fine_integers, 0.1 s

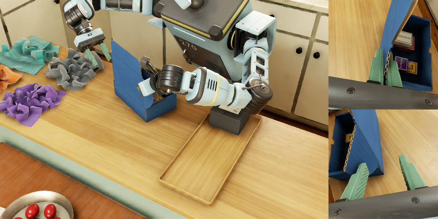R 538 -143 155, 10 78 -62, 99 -13 0, 52. L 559 103 160, -11 -78 -62, -99 14 0, 3. Base. Camera 1298 908 987, -55 -52 -65, -68 73 -1
53818,-14288,15542,-18106,-15864,-8752,5169,55944,10260,15983,15447,-17783,7496,271,0,0,0

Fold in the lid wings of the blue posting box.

52311,-11498,15293,-18076,-15872,-8711,5204,56163,10203,15385,15617,-17671,7547,0,-7,-7,2
